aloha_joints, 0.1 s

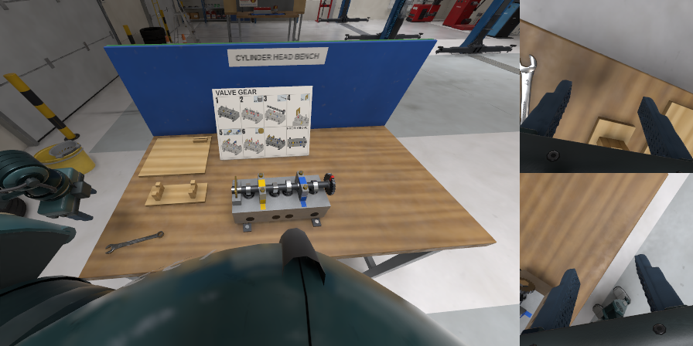R joints 77 80 -40 117 -93 116 62, 376 -418 394, 28 -15 -95, -51 -86 -1, 58. L joints 62 110 -88 120 -114 58 137, 279 550 134, 19 26 -95, 87 41 28, 70. Torso joints 466. Base. Head 10 49. Camera 106 14 571, 65 12 -75, 18 -98 0
[1.077, 1.926, -1.532, 2.093, -1.987, 1.006, 2.395, 0.64, 1.340, 1.394, -0.697, 2.034, -1.622, 2.019, 1.076, 0.53, 0.466, 0.000, 0.000, 0.000, 0.177, 0.849]

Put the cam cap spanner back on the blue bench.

done
